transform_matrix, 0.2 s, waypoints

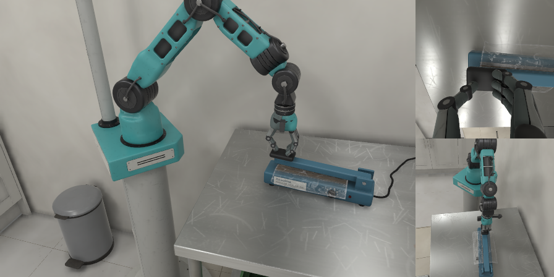R 359 -353 128, 0 0 -100, 73 -68 0, 22, tips 0 -18 121, 19 19 123, 0 18 123, -19 19 123. Camera -233 -1073 690, 37 79 -49, 89 -45 -5
matrix: 0.683 0.731 0.004 0.359 0.731 -0.683 0.005 -0.353 0.006 -0.001 -1.000 0.128; gripper: 0.022; thumb: 0.000 -0.018 0.121; index: 0.019 0.019 0.123; middle: 0.000 0.018 0.123; ring: -0.019 0.019 0.123

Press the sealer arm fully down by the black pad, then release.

matrix: 0.683 0.730 0.001 0.364 0.730 -0.683 0.009 -0.361 0.007 -0.005 -1.000 0.171; gripper: 0.078; thumb: 0.000 -0.060 0.117; index: 0.019 0.035 0.123; middle: 0.000 0.036 0.123; ring: -0.019 0.035 0.123
